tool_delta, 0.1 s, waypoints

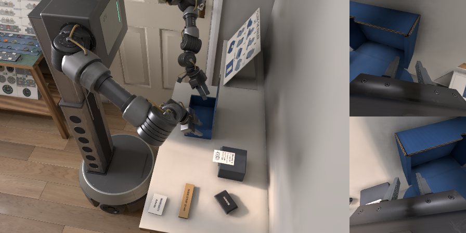R 118 1078 847, 61 78 14, 4 -21 98, 44. L 161 1077 1068, 49 79 -36, 33 22 92, 44. Base. Camera 1156, 0 76 65, 100 0 0

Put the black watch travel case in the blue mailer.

R493502485494504501503 L493498484505504499503 B500500500
